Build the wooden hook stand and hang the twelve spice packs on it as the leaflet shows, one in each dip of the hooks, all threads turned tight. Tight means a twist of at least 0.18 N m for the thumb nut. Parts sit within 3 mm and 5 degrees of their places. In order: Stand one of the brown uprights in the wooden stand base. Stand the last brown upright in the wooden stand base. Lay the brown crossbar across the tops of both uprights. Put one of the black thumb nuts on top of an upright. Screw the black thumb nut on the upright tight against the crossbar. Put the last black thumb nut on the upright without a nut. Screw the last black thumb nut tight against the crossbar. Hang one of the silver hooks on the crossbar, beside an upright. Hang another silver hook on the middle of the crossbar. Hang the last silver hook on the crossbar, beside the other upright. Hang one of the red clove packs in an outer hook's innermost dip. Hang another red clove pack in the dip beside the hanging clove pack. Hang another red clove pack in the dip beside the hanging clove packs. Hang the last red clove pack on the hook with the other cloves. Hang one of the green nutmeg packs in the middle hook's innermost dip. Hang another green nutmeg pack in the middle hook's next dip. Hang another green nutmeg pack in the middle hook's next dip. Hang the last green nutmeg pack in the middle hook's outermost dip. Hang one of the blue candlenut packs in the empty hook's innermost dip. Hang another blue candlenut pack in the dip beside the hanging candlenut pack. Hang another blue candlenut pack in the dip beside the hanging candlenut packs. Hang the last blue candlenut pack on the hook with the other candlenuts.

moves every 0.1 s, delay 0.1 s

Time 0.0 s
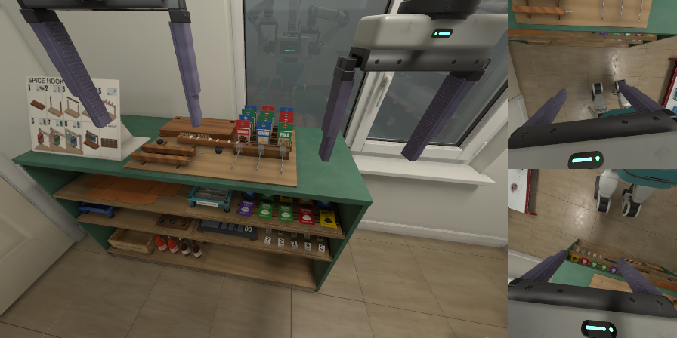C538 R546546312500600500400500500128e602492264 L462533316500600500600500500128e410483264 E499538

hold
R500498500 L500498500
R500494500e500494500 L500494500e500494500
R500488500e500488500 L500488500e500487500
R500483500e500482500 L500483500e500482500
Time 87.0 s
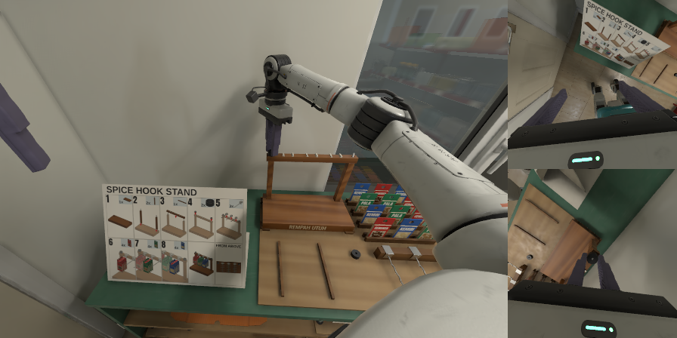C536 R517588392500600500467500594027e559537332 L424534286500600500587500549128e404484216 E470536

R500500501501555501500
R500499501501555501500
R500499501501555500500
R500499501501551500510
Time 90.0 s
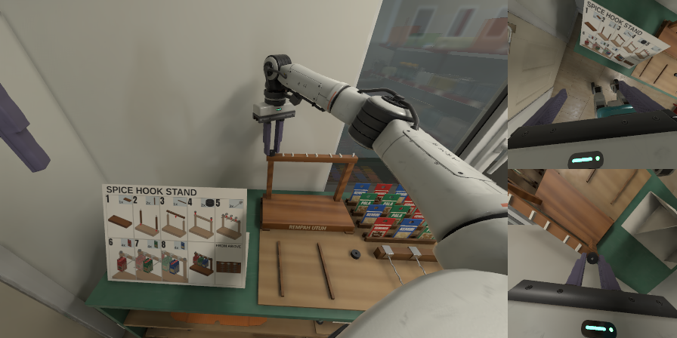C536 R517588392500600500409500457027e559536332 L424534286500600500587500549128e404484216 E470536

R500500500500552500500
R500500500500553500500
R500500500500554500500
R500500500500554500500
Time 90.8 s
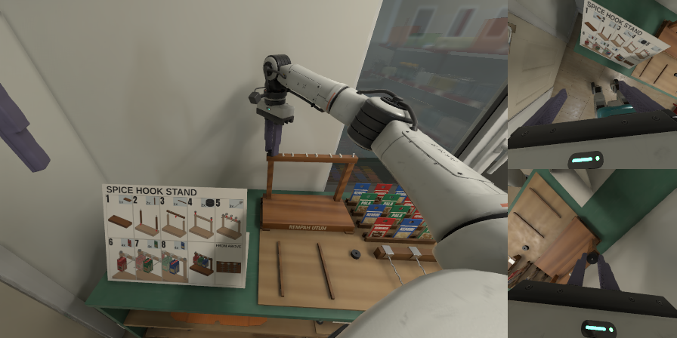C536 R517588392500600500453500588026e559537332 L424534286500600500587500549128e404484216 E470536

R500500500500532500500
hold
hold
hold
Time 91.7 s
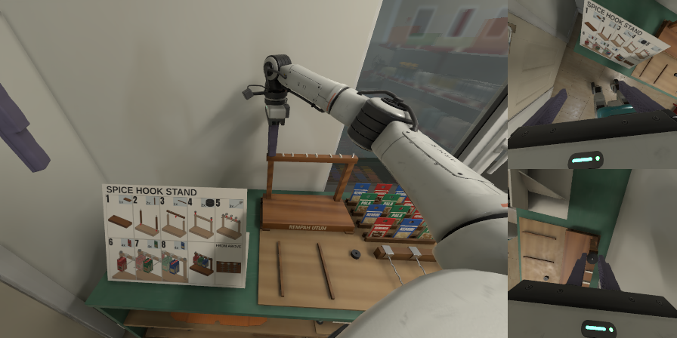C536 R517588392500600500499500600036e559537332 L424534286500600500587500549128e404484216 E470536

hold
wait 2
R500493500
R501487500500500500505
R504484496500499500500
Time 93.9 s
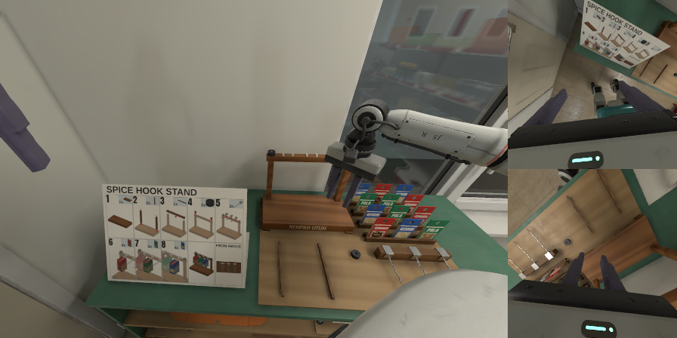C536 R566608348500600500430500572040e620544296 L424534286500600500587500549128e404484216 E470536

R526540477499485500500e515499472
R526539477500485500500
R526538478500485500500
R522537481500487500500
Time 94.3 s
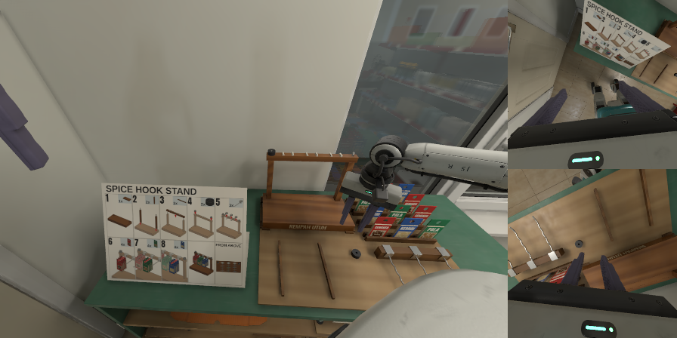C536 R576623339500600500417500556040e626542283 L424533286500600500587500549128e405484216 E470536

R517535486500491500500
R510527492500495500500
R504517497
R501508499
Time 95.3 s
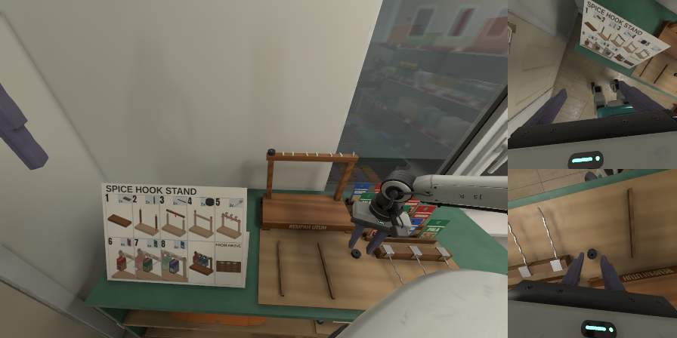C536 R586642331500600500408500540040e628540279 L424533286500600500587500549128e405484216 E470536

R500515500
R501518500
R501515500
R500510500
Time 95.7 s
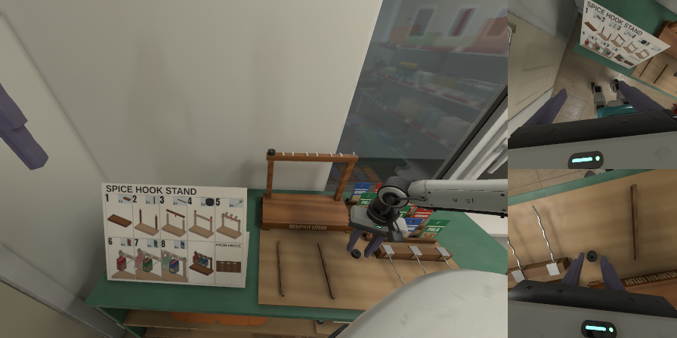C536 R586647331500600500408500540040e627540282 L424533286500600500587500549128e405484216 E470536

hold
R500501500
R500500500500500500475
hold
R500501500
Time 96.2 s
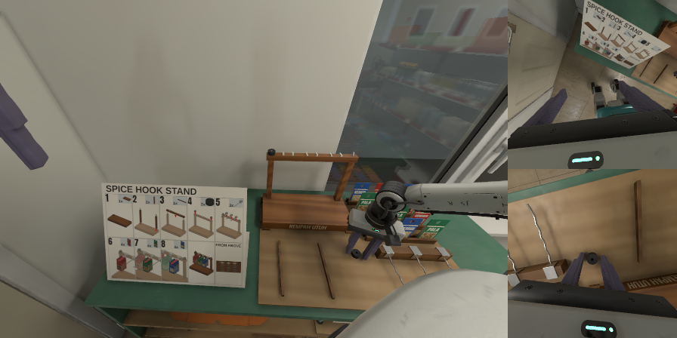C536 R586651331500600500408500540040e626541284 L424533286500600500587500549128e405484216 E470536

hold
hold
hold
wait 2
R500494500
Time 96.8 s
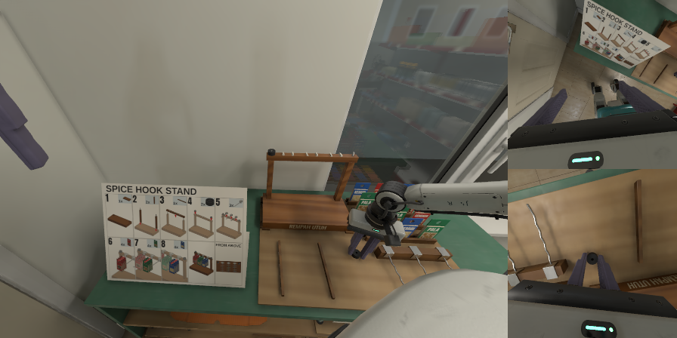C536 R586651331500600500408500540026e626541284 L424533286500600500587500549128e405484216 E470536

R500485500
R500472504500499500500e505500488
R500462509499497500500
R501457518499495500500
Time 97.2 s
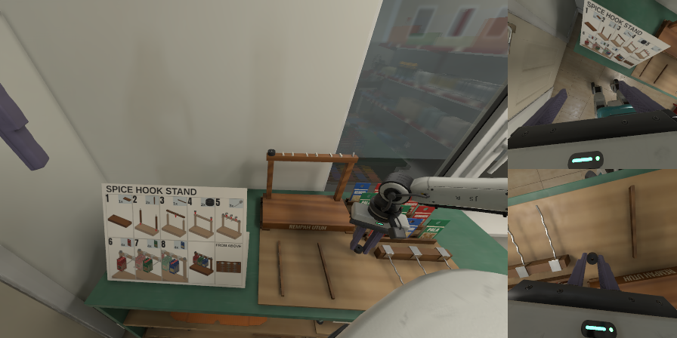C536 R586644332500600500408500540026e627541280 L424533286500600500587500549128e405484216 E470536

R502457527500492499500
R502457532500491499500
R503457534500491500500
R503457534500491500500
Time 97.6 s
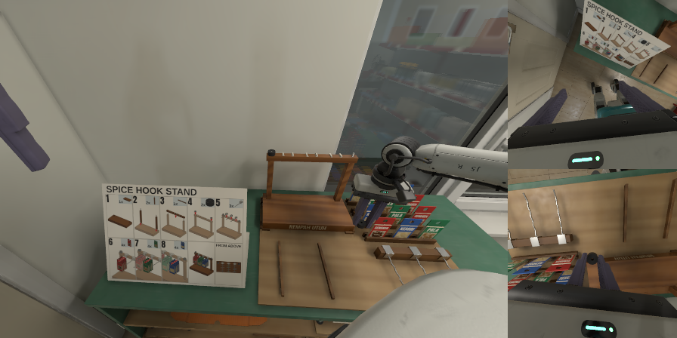C536 R587623344500600500404500528026e627541281 L424533286500600500587500549128e405484216 E470536

R502457533500490500500
R501458533500490499500
R502458534500491499500
R502458533500491499500
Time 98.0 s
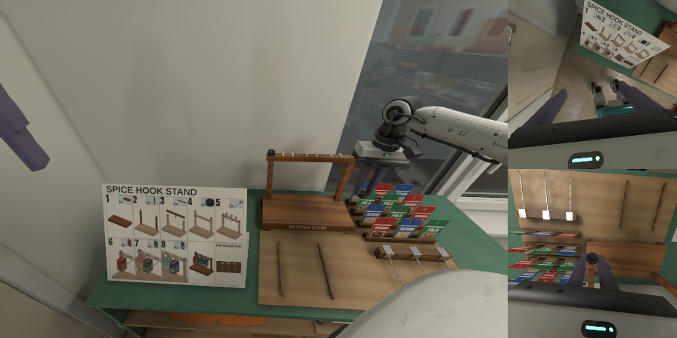C536 R588604359500600500401500513026e623543291 L424533286500600500587500549128e405484216 E470536

R502458533500491499500
R502461532501492499500
R502468529501493499500
R501481523501495499500e481493519
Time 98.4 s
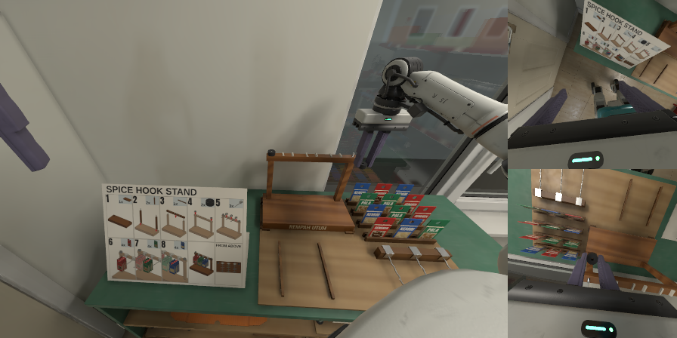C536 R589586373500600499400500500026e614543305 L424533286500600500587500549128e405484216 E470536

R501493517
R501498510
hold
hold
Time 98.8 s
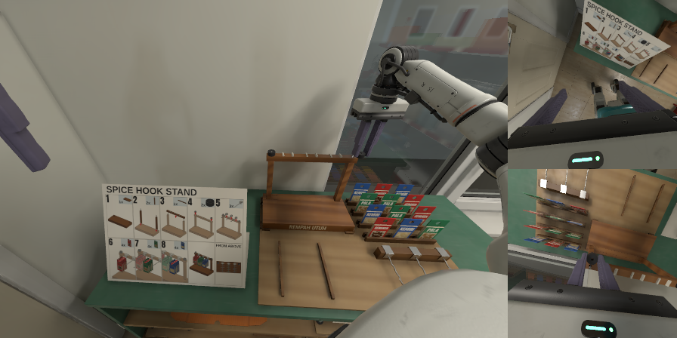C536 R589583379500600500400500497026e608541311 L424534286500600500587500549128e404484216 E470536

hold
hold
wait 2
R500500505
R500501511
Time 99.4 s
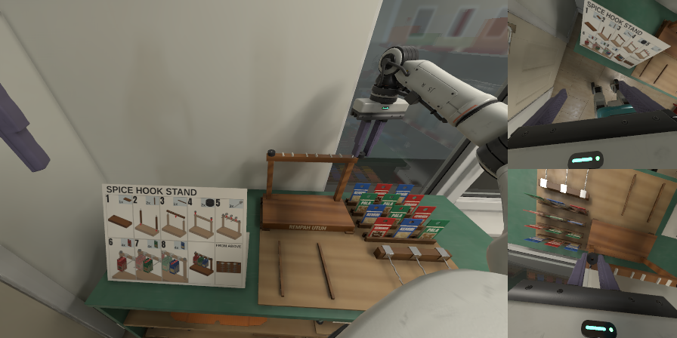C536 R589583379500600500400500497026e608541311 L424534286500600500587500549128e404484216 E470536

R499501516
R499501519
R500502516
R500504510
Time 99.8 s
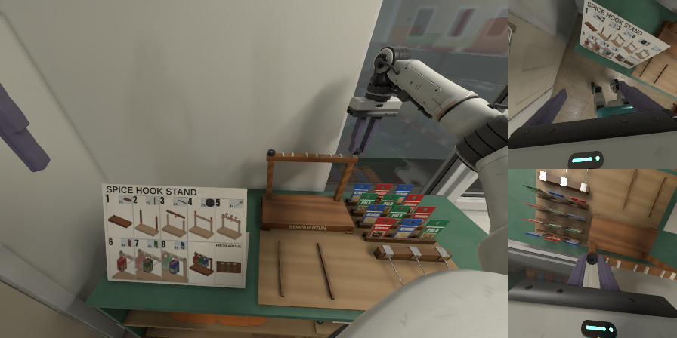C536 R589583385500600500400500497026e602540316 L424534286500600500587500549128e404484216 E470536

R500505505
R500506502
R500508500
R500509499
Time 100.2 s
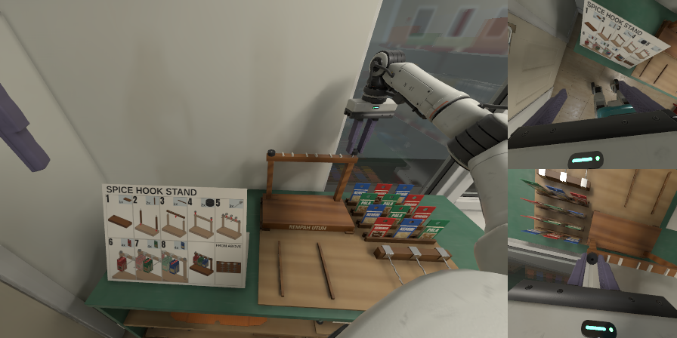C536 R589586388500600500400501497026e600540317 L424533286500600500587500549128e404484216 E470536

hold
hold
R500502501
hold
R500502501500504500500
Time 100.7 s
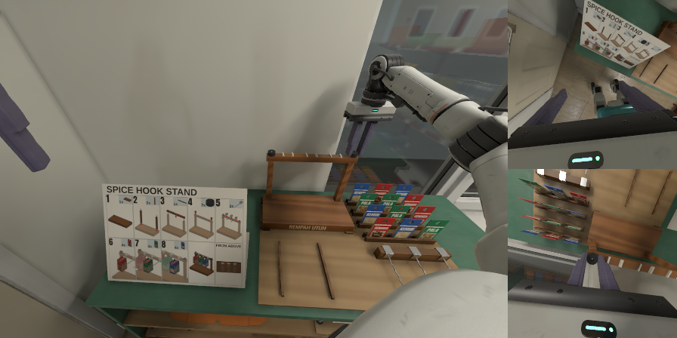C536 R589587388500600500400500497026e601541317 L424534286500600500587500549128e405484216 E470536

R500502501500522500500
R500502500500542500500
R500502500500551500500
R501502501500552501500
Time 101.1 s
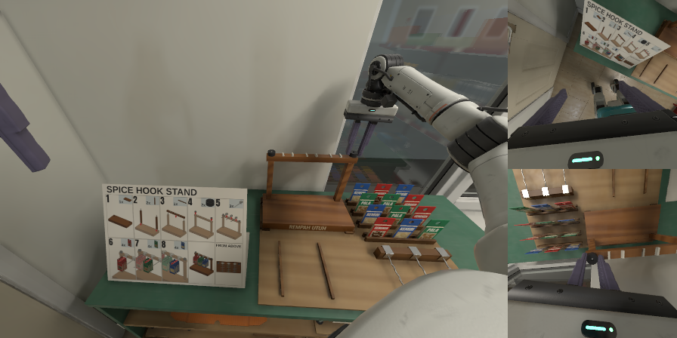C536 R589587388501600500408501539026e601541317 L424534286500600500587500549128e405484216 E470536

R500502501500553501500
R500502500500553500500
R499502500501553500500
R500502501501553501500
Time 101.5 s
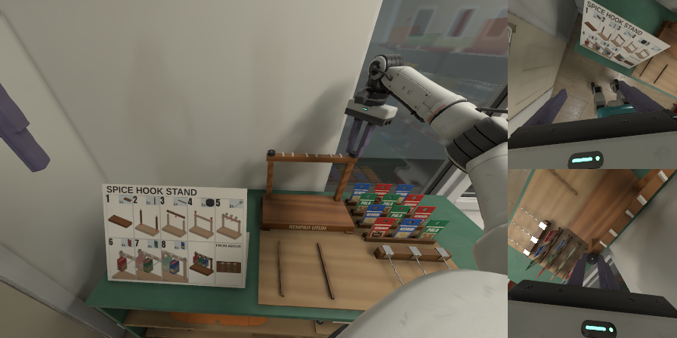C536 R589587388501600500463501593026e600542318 L424534286500600500587500549128e405484216 E470536

R500502501501553501500
R500502501501553501500
R500501501501553500500e501498499
R500501501500551500510
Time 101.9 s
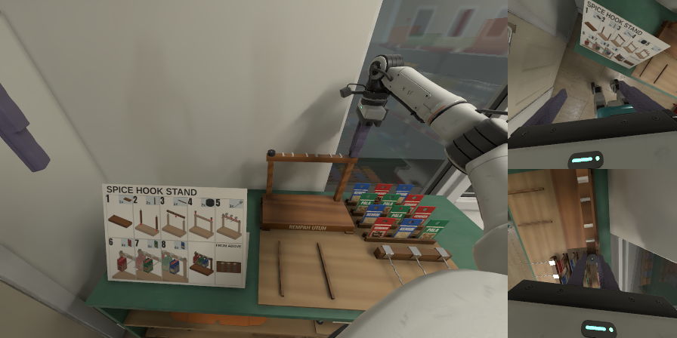C536 R589587388500600500540500592026e600542317 L424533286500600500587500549128e405484216 E470536

R500501501500538500509
R500501501501518500500
R500501500501487500500
R500501500500459500500
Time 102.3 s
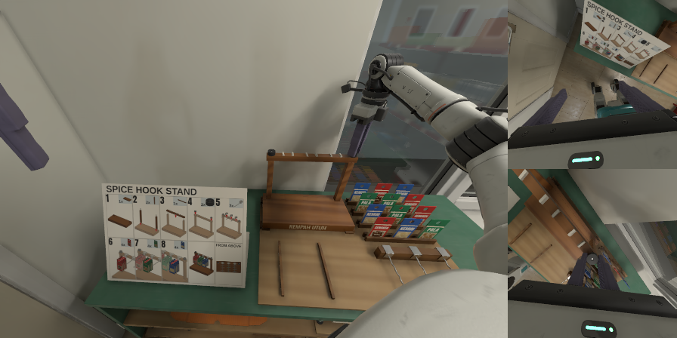C536 R589587388501600500576500565026e600541317 L424533286500600500587500549128e405484216 E470536

R500501500500447500500
R500500500500446501500
R501500500500446500500
R500500501500445500500
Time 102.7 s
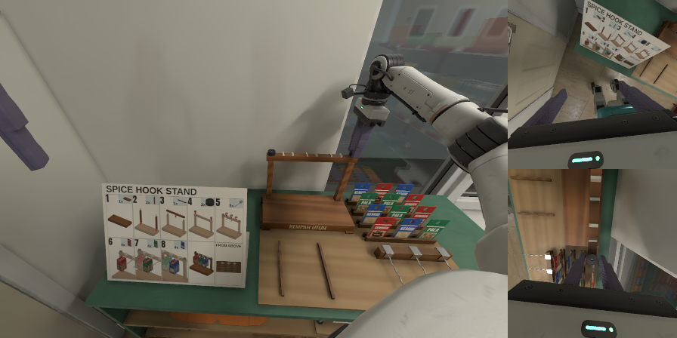C536 R589587388500600500515500599035e601541317 L424533286500600500587500549128e405484216 E470536

R500500500500445500500
R500500500500445500500
R500500500500445500500
R499500500500448500480
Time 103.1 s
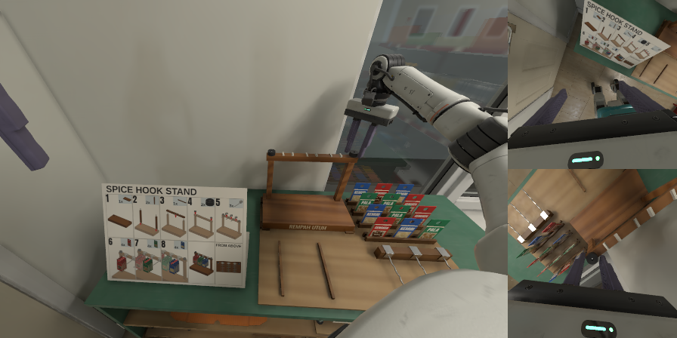C536 R589587388500600500429500571035e601541317 L424533286500600500587500549128e405484216 E470536

R500500500500462499500
R500500500500481499500
R500500500500513500500
R500500500500541500500
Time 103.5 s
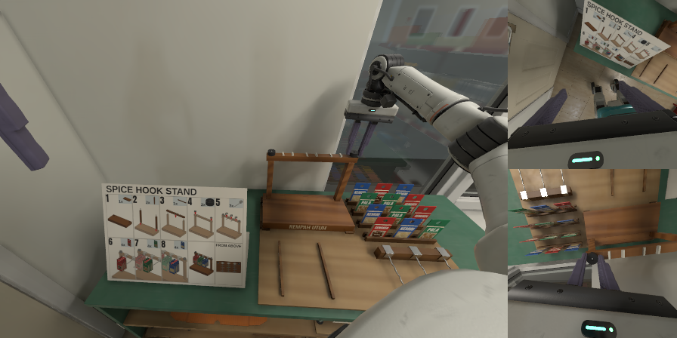C536 R589587388500600500406500535026e601541317 L424533286500600500587500549128e405484216 E470536

R500500500500553500500
R500500500500555500500e500498499
R500500500500555500500
R500500500500555501500
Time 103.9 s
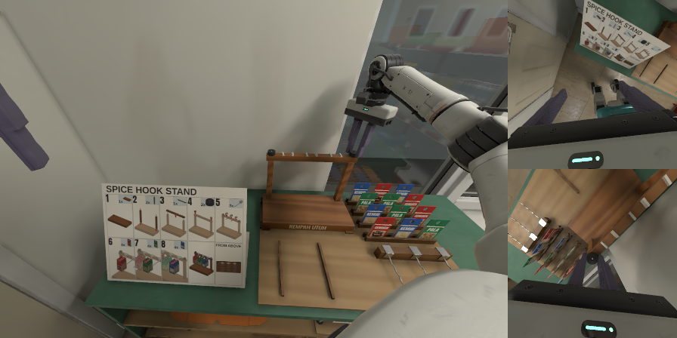C536 R589587388501600500458500591026e601541317 L424533286500600500587500549128e405484216 E470536

R500500500500555501500
R500500500501555500500
R499500500501554500500
R500499501501552501510
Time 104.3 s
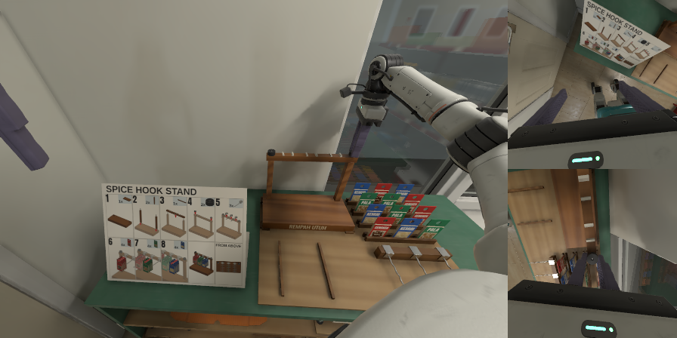C536 R589587388501600500539500592026e600541317 L424533286500600500587500549128e405484216 E470536

R500499501501539501509
R499499501500519500500
R499499500500487500500
R500499500501459500500
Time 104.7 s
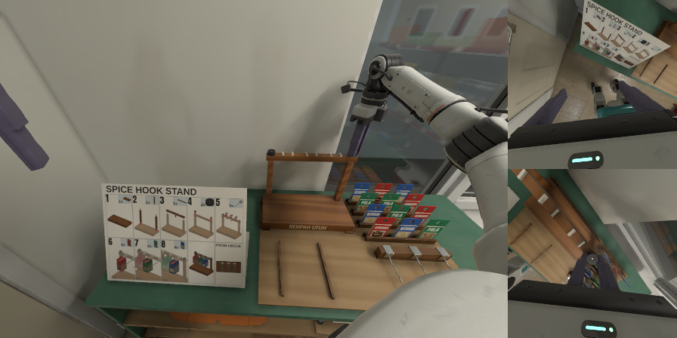C536 R589587388500600499574500567030e600542318 L424533286500600500587500549128e405484216 E470536

R501500500501447500500
R500501500500445500500
R500501500499445500500
R500500500499445500500
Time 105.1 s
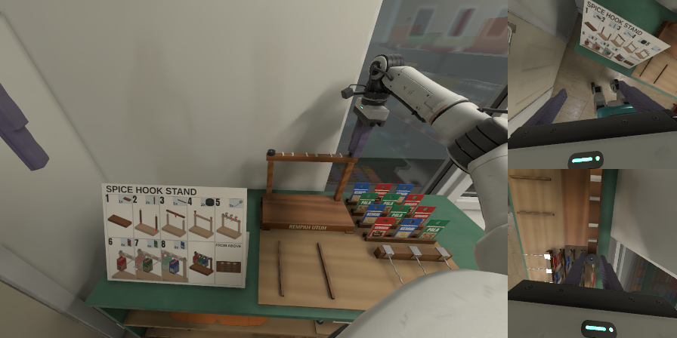C536 R589587388500600500505500600035e601542317 L424533286500600500587500549128e405484216 E470536

R500500500500446500500
R500500500500446500500
R500500500500445500500
R500500500500448500480
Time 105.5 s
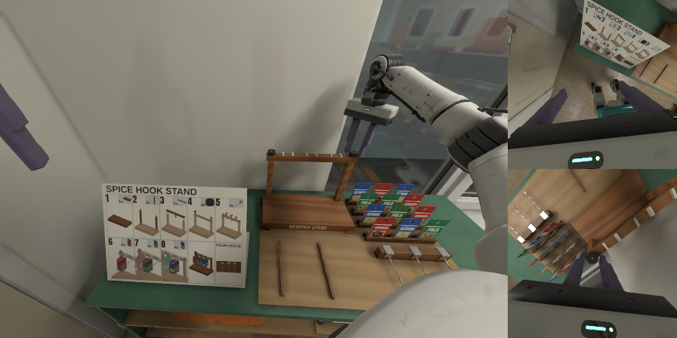C536 R589587388500600500429500571035e601541317 L424533286500600500587500549128e405484216 E470536

R500500500500462500500
R500500500500481499500
R500500500500513499500e500496500
R500500500500541500500
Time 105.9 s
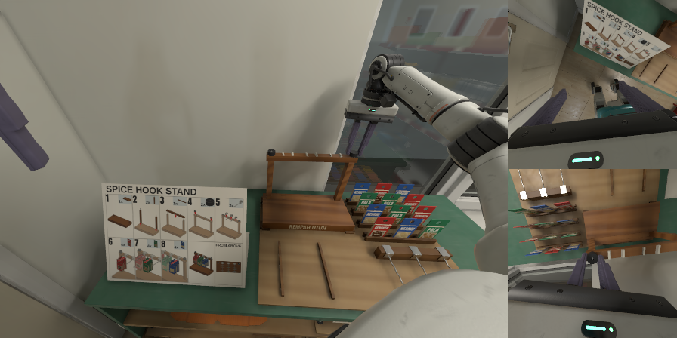C536 R589587388500600500406500535026e601541317 L424533286500600500587500549128e405484216 E470536

R501500500500553500500
R500500500500554500500
R499500500500554501500
R499500500500555501500
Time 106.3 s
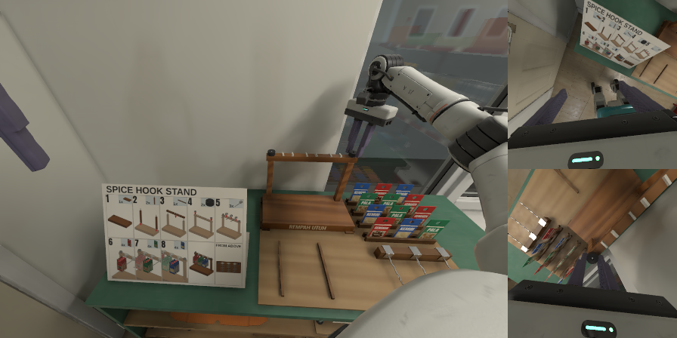C536 R589587388501600500458500591026e601541317 L424533286500600500587500549128e405484216 E470536

R500500500500555500500
R500500500500555500500
R500500500500555501500
R500500500501552501510
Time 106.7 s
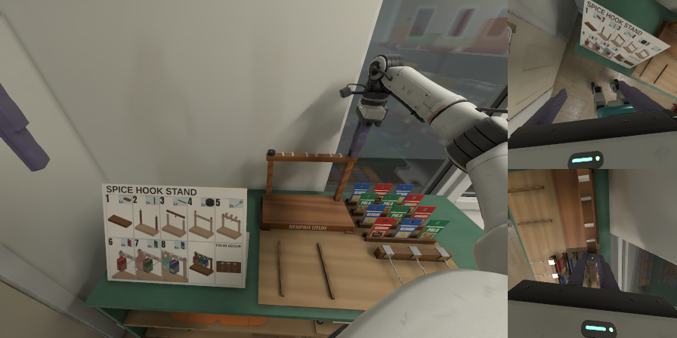C536 R589588388501600500539500592026e600542317 L424533286500600500587500549128e405484216 E470536

R500500500500538500509
R500500500500523500500
R499500500500511500500
hold
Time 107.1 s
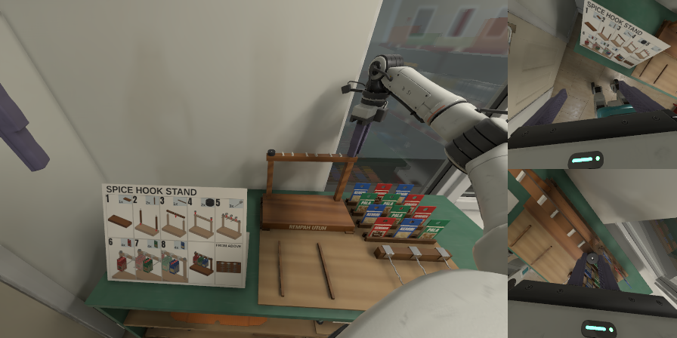C536 R589588388500600500579500562026e600542317 L424533286500600500587500549128e405484216 E470536

R500500500
hold
hold
hold
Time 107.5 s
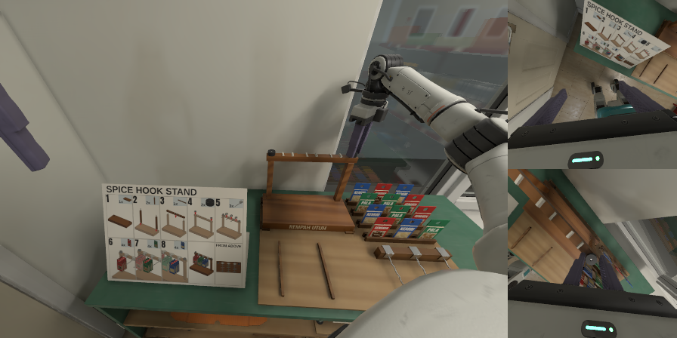C536 R589588388500600500579500561035e600542317 L424533286500600500587500549128e405484216 E470536

hold
R500500500500477500500
R500500500500453500500
R500500500500446500500
R500500500500446500500
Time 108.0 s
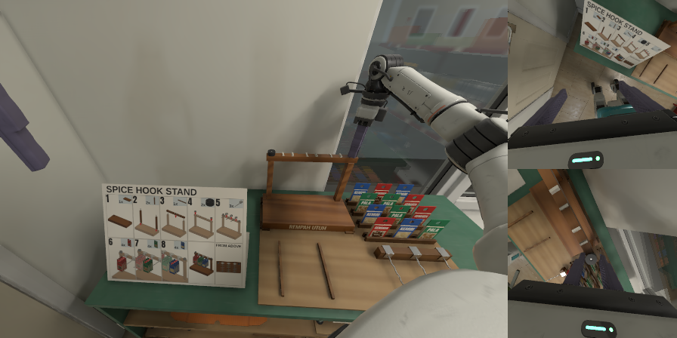C536 R589588388500600500554500584035e600542317 L424533286500600500587500549128e405484216 E470536

R500500500500445500500
R500500500500445500500
R500500500499445500500
R500500500499445500500
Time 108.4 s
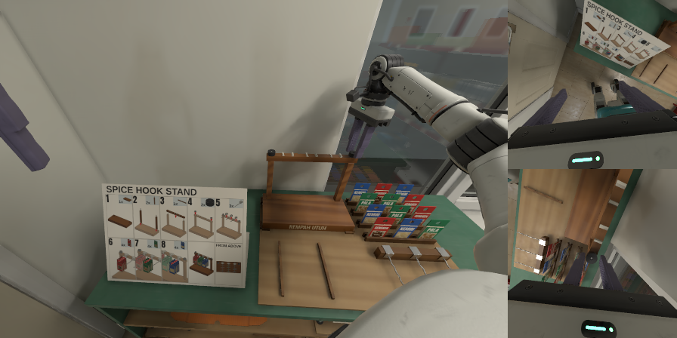C536 R589588388500600500474500597035e601542317 L424533286500600500587500549128e405484216 E470536

R500500500500445500500
R500500500500448500480
R500499500500462500500
R500500500500481500500
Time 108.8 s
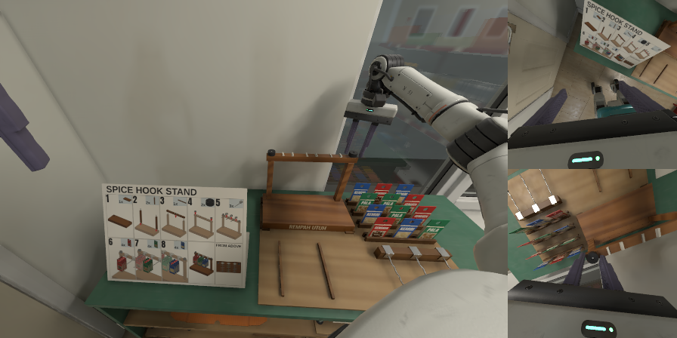C536 R589588388500600500412500547035e600542317 L424533286500600500587500549128e405484216 E470536

R500500500500513500500e501498498
R500500500500541500500
R500500500500553500500
R499500500500555500500
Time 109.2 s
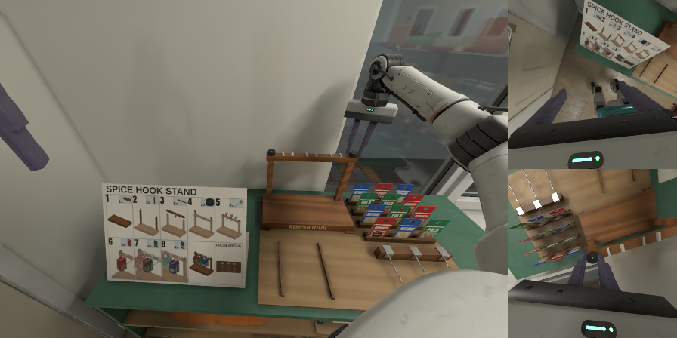C536 R589587388500600500419500558026e601541317 L424533286500600500587500549128e405484216 E470536

R499500500500555500500
R499500500500555500500
R499500500500555500500
R499500500501554501500
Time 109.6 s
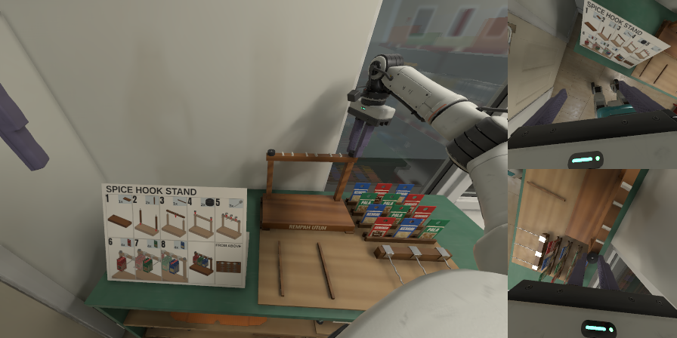C536 R589587388501600500489500599026e600541317 L424533286500600500587500549128e405484216 E470536

R499500500501554501500
R500500501501552501510
R500500501500539500509
R500500500500519500500
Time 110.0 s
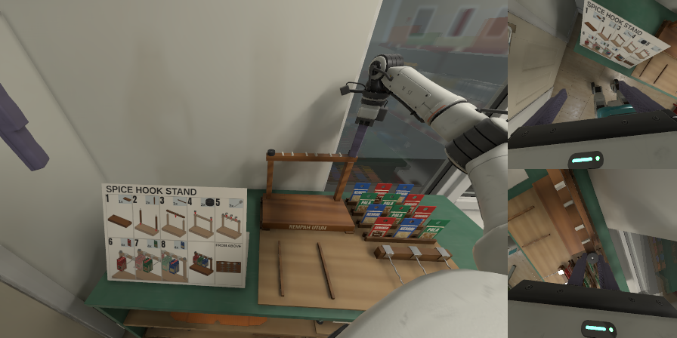C536 R589587388500600500557500582026e600542317 L424533286500600500587500549128e405484216 E470536

R500500500501487500500
R500500500500459500500e502496497
R501500500500447500500
R500500500500446501500
